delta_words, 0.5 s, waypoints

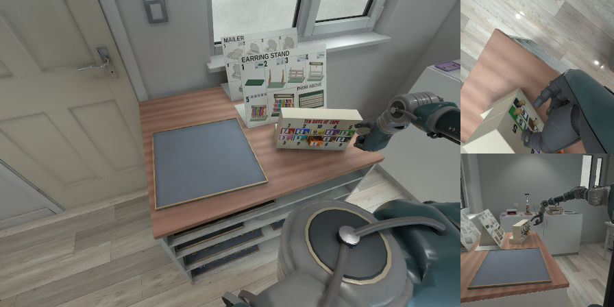R 444 477 521, -16 54 83, 28 83 -48, 23, tips 15 19 125, 15 71 126, 7 43 74, -10 40 66, -21 39 60. Base. Head -50 48. Camera 1433, 0 74 67, 100 0 0

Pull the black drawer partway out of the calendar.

R right 8 down 14 near 12 tipnear 9 ccw 14 tipright 13 close 14t500511498i501490499m500500499r500500499l500500499 B500500500 E502500
